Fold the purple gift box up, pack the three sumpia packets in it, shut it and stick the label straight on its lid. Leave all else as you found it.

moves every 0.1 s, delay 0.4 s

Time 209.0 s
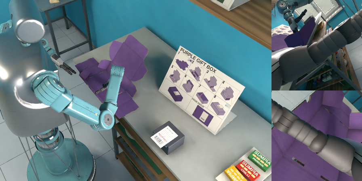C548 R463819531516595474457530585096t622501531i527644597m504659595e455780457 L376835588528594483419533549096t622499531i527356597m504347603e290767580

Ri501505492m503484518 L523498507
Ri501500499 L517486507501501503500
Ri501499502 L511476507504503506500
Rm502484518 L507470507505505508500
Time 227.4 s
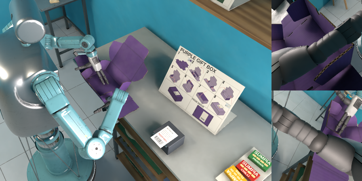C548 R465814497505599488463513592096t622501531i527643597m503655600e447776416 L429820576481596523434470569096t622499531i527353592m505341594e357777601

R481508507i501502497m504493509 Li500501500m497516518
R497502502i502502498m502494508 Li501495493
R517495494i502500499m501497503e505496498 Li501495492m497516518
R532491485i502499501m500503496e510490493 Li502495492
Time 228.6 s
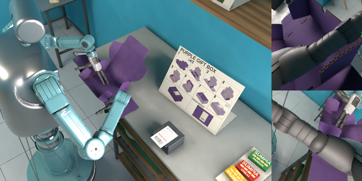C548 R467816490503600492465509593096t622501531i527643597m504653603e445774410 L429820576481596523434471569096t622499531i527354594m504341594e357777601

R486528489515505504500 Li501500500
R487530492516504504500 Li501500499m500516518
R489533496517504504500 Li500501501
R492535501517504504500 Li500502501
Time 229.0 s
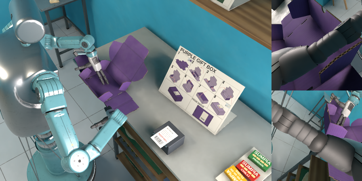C548 R462821479499600506472493596096t622501531i527643597m504653603e433769397 L429820576481596523434471569096t622499531i527356596m504341594e357777601

R497535507516503504500 Li499502502m499516518
R501531512514502503500 Li499502503m498516518
R502519510508501501500
R501507504
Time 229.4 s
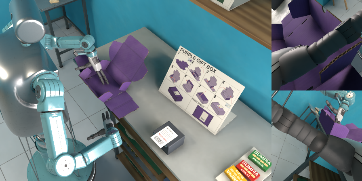C548 R456836477493594534480465592096t622501531i527643597m504653603e416776398 L429820576481596523434471569096t622499531i527357596m505341594e357777601

Li499501502m497516518
Li499500501
R502501502500500500500
R508505510502500501500 Li500499499
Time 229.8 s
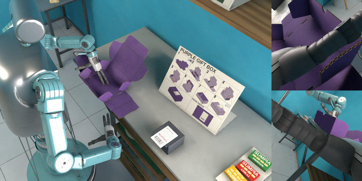C548 R456844481491588547483452586096t622501531i527643597m504653603e414782405 L429820576481596523434471569096t622499531i527357597m505341594e357777601

R514507519504500501500 Li501495492
R516500521 Li502495492m499516518
R515490516499499500500 Li503495492
R511480509495497499500 Li502496494m499516518
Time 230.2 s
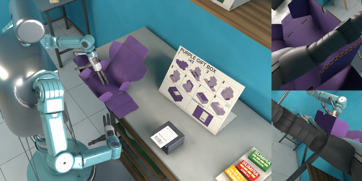C548 R456845481491588547483452586096t622501531i527643597m504653603e414783406 L429820576481596523434471569096t622499531i526357598m504341594e357777601

R508472504492496498500 Li500499499
R507467504490494497500m500506491 Li499501501
R507465507488492497500m499506491 Li499502503
R505465512488492497500m499506491 Li499503504
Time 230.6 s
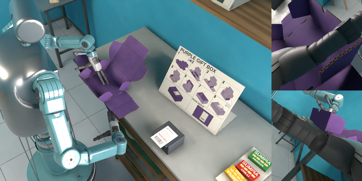C548 R462843489490587548483451585096t622501531i527643597m504653603e419786412 L429820576481596523434470569096t622499531i528353593m504341594e357777601

R501467517488492497500m498506491
R497471521489492497500 Lm498516518
R495476522491493497500m497506491 Li500500499
R497486515495496498500m499506491 Li500497496
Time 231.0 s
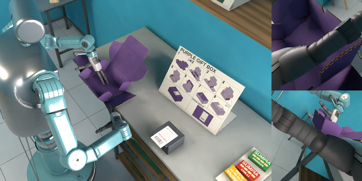C548 R465830490491594532472467590096t622501531i527643597m505653603e428780406 L429820576481595523434470569096t622499531i527354594m505341594e357777601

R500496504 Li500497495m497516518
R506508487502501502500m503506491 Li500501500
R513517472504503503500m505506491 Li500502502
R517518464505504502500m506506491
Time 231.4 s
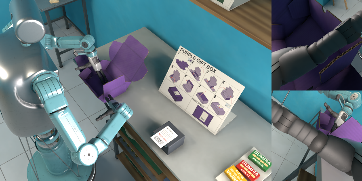C548 R464818498494599516460483590096t622501531i527643597m502655601e441777410 L429820576481596523434470569096t622499531i527355595m505341594e357777601

R518514462503504501500m505505491 Li501494492
R520508462502504500500m500499500
R524501464500503500500m497495507 Li501495492m498516518
R528496473500504500500m496496505 Li500501500
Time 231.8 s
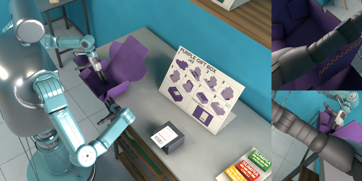C548 R467822490492598520463479591096t622501531i527643597m506658596e439775407 L429820576481596523434471569096t622499531i527356596m504341594e357777601

R532493484499506500500 Li500503504
R535489498499509500500m499502498 Lm499516518
R537485508499511500500
R532479513498511500500m500501498 Li500496494
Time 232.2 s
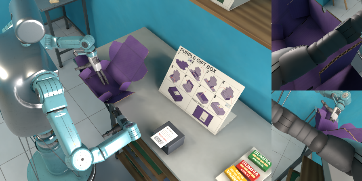C548 R476824475492597523468476592096t622501531i527643597m506655600e436771400 L429820576481596523434470569096t622499531i527352591m504341594e357777601

R524472513497511500500m500498501 Li500495492m499516518
R516464512496512499500m500498502
R510462510495511499500 Li500497495
R505475506 Li500500499
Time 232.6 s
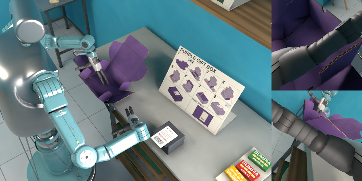C548 R492817475496597523483477596096t622501531i527643597m505655600e444769403 L429820576481596523434471569096t622499531i527355596m504341594e357777601

R502492502499502500500 Li500501501
Lm498516518
hold
R501501501 Li501495492
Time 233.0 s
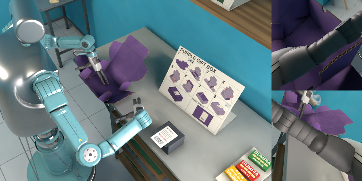C548 R497804479500598517496483598096t622501531i527643597m505653602e447765402 L429820576481596523434470569096t622499531i527353593m505341594e357777601

hold
R500493510500502500500t490490533i495465525m499453523 Li502495492m497516518
R499479525499505500500t469485562i494444528m499442523 Li501498497
R499469536499508500500t441489575i495450521m500451514 Li500500501
R500466539499509501500t416504560i498471506 Li499501502
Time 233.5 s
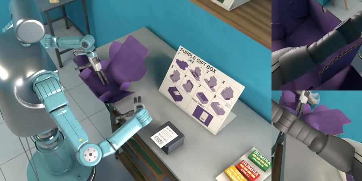C548 R497803479500599517497483598096t622501531i527643597m505653602e448764401 L429820576481596523434470569096t622499531i527354594m505341594e357777601

R499466539499509501500t422514533i500485501m500490500 Li499502503m498516518
R499466539499509500500i500493500m500489500 Li499503504
R499466540500509500500t479511502i500495500m500488500 Li500502502m499516518
R499466540500509500500t494509500m500490500 Li500500499
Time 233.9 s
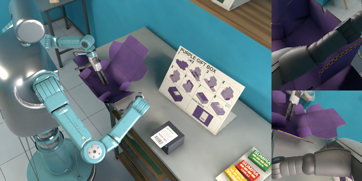C548 R497794490501599516505484599094t580485603i521590625m504597625e452763404 L429820576481596523434470569096t622499531i528353593m504341594e357777601

R500469540500510501500t499509500m500495500 Li500498497
R501473541500511503500t500510500m500497500 Li500500499m499516518
R502478543500513505500t500503500i500497500 Li500501502
R504483545500514506500t501515499i500489499m500493499
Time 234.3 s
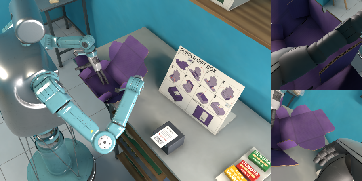C548 R496777508503599514520486597063t515503625i521580625m504582625e464763420 L429820576481596523434470569096t622499531i527356596m504341594e357777601

R505487546501515506500t500503500i500501500m500499500 Li500502502
R505489546502516507500t500510499i500497500m500498500 Li500501501
R505489546502516507500t500497500i500506501m500503501 Li500499498
R505489546501515507500 Li500501500m498516518
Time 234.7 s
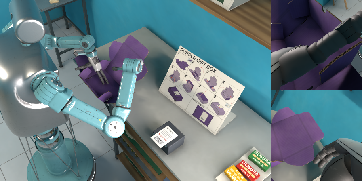C548 R496767527499599513538488592050t515512625i521575625m504578625e471761440 L429820576481596523434470569096t622499531i527355595m505341594e357777601

R505489546501515507500t500496500m500502500
R505489545501516507500 Li500501501
R505490546501515506500 Li500500501
R505492546501514506500e496475539
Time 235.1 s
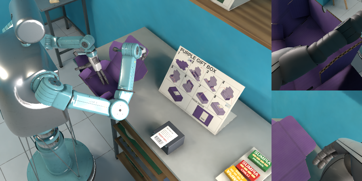C548 R497762544493599515557491582045t515517624i521577626m504578625e473759456 L429820576481596523434470569096t622499531i527355595m505341594e357777601

R504497547501511505500e493475537 Lm497516518
R502503548501507503500e488479537 Li500501502
R500509549501504501500e483480537 Li500502502
R499513550501501500500e482474535 Li500502502
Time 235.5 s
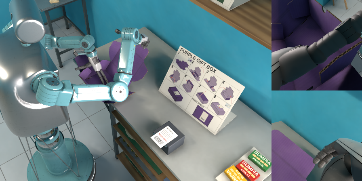C548 R498757566486597519576499565050t515514624i521579626m504579625e472748480 L429820576481596523434470569096t622499531i527356596m504341594e357777601

R499511539e486475527 Li500501501m498516518
R501507519 Li500502501
hold
hold
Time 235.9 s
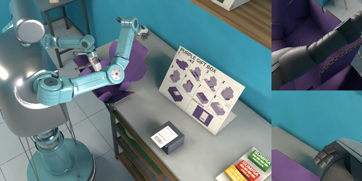C548 R498759587484597520580501559050t515514624i521579626m504579625e465737497 L429820576481596523434470569096t622499531i527357597m504341594e357777601

Lm499516518
Li501500501
Li501502504
R502502501 Li500504506
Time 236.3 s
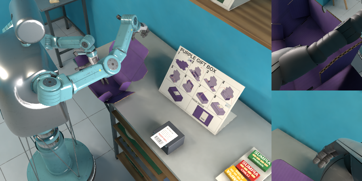C548 R498761591484597521580500560050t515514624i521579626m504579625e463734500 L429820576481596523434470569096t622499531i527358597m504341594e357777601

Li500503504
Li499502502
Li500497496
Li500494492m498516518
R500503501t500504500i500497499m500497500
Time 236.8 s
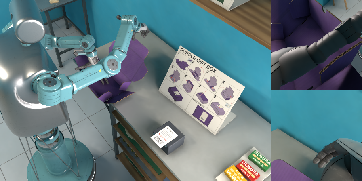C548 R498761591484597521580500560050t515514624i521579626m504579625e463734500 L429820576481596523434471569096t622499531i527357598m505341594e357777601

R499512500499500499500t500506500i500495499m500495500e502504497 Li500494492m498516518
R498522499i500495500e504508494 Li500497495m498516518
R497527498498500499500t500504500i500496500m500495500e504509492 Li500501501
R497528497t500503500i500498500m500499500e504509493 Li500503504
R496527497t501516497i500490498m500495499e502512493 Li500501501
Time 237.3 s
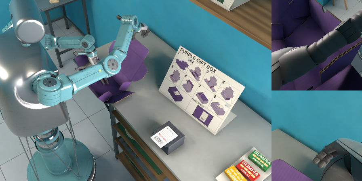C548 R498761591484597521580500560049t515515624i521578626m504579625e463734500 L429820576481596523434470569096t622499531i527354594m505341594e357777601

R496525497t499500500i501500500m500499500e501514493
R497516499t500511498i500492499m500495499 Li501495492m497516518
R500506500t499494501i500504501m500501500
Rt500495501m500501501 Li502495492
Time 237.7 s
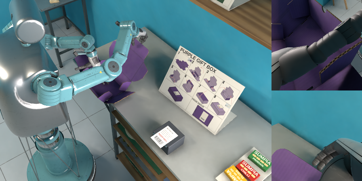C548 R496771590486597519580500560037t515521624i521573625m504573625e465738497 L429820576481596523434471569096t622499531i527355596m504341594e357777601

Rm500502501 Li501498496
Li500501500m498516518
R501501501 Li499501501
Rt500505500i500496500m500495500 Lm499516518
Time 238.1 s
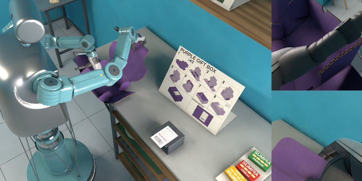C548 R495778589486597519580500560024t515529623i521567624m504570624e465742495 L429820576481596523434471569096t622499531i527354594m504341594e357777601

R499500500 Li500497496
Rt500505500i500496500m500495500 Li500494492
Rt500504500i500496500m500495500 Lm499516518
R501501500t500504500i500496500m500495500 Li500498497
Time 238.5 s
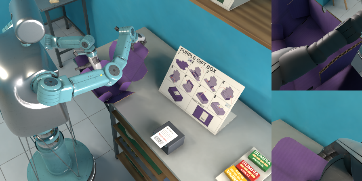C548 R495778589486597519580500560034t515522624i521572625m504572625e465742495 L429820576481596523434471569096t622499531i527355596m504341594e357777601

Rt500504500i500495500m500495500 Li500503503m499516518
Rt500504500i500495500m500495500 Li500504505
Rt500499500i500501500m500495500 Li500502502
R497497498499500499500m500494500 Li501498497
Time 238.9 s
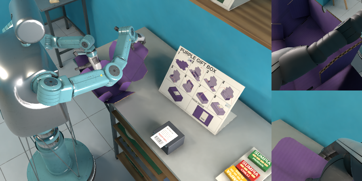C548 R494778589486597519580500560023t515528624i521567625m504566625e465742495 L429820576481596523434471569096t622499531i527351590m504341594e357777601

R490490494497500498500m500494500 Li501494492
R485486490496500498500m500494500 Lm498516518
R484485489496500498500t500502500i500499500m500499500 Li501495492
R484487489496500497500t501514497i500491498m500497498 Li500501502
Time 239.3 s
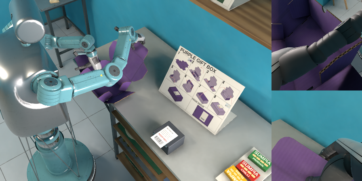C548 R494778589486597519580500560016t516530625i521563626m504559626e465742495 L429820576481596523434471569096t622499531i526356597m505341594e357777601

R483488490496500497500t500503500i500498500m500497499 Li500503504m497516518
R483488489495500497500t499503500i500496500m500497500 Li500503504
R482489488495500497500t499496501i500498501m500501500 Li499503504
R481490488495500497500
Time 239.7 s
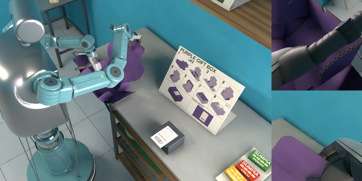C548 R489772585489598514580500559015t515529624i521565625m504553626e467742492 L429820576481596523434471569096t622499531i527351590m505341594e357777601

R480491487494500497500i500495500m500501500
R479492487495500497500i500495500 Li500502502m498516518
R478493486496500498500i500495500e504493498 Li501500499
R478494485497500499500i500495500e507487495 Li501498497m499516518
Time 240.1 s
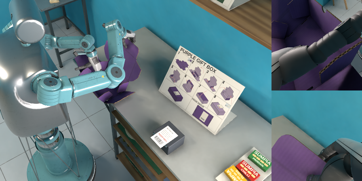C548 R481767579494599508580499559006t515534624i521560625m504552626e469741490 L429820576481596523434471569096t622499531i527355595m504341594e357777601

R478496484t501514496i499493497m500495498e508483493 Li501500498
R479498485498500500500t503526491i499486493m500491496e508483492 Li500501501
R482501487t504531486i498482490m501489494e506485494
R487504491e504491496 Li499501502
